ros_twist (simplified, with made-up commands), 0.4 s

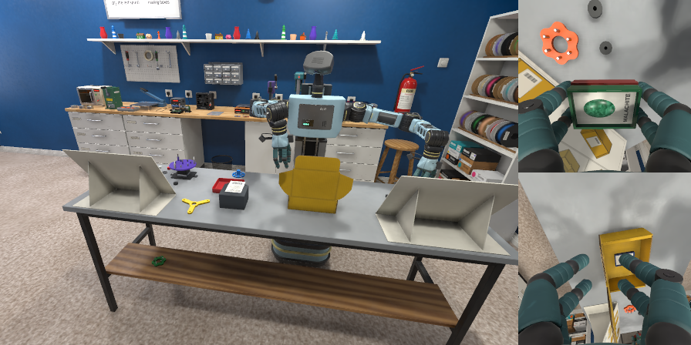R 601 -143 235, -7 17 -98, -99 13 9, 35, tips 19 -26 131, 19 25 131, -19 25 131, -19 -25 131. L 468 489 125, 0 0 -100, -73 68 0, 70, tips 18 43 131, 19 -43 131, -19 -43 131, -19 43 131. Base. Camera 1589 -95 637, -90 -14 -42, -16 99 2

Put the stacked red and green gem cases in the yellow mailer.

right_twist: {linear: {x: 0.013, y: 0.000, z: -0.001}, angular: {x: 0.01, y: 0.00, z: 0.10}}
right_gripper: {position: 0.035}
right_thumb: {thumb_x: 0.000, thumb_y: 0.000, thumb_z: 0.000}
right_index: {index_x: 0.000, index_y: 0.000, index_z: 0.000}
right_middle: {middle_x: 0.000, middle_y: 0.000, middle_z: 0.000}
right_ring: {ring_x: 0.000, ring_y: 0.000, ring_z: 0.000}
left_twist: {linear: {x: 0.010, y: -0.086, z: 0.033}, angular: {x: 0.00, y: 0.00, z: -0.23}}
left_gripper: {position: 0.055}
left_thumb: {thumb_x: 0.000, thumb_y: 0.000, thumb_z: 0.000}
left_index: {index_x: 0.000, index_y: 0.000, index_z: 0.000}
left_middle: {middle_x: 0.000, middle_y: 0.000, middle_z: 0.000}
left_ring: {ring_x: 0.000, ring_y: 0.000, ring_z: 0.000}
cmd_vel: {linear: {x: 0.000, y: 0.000}, angular: {z: 0.000}}
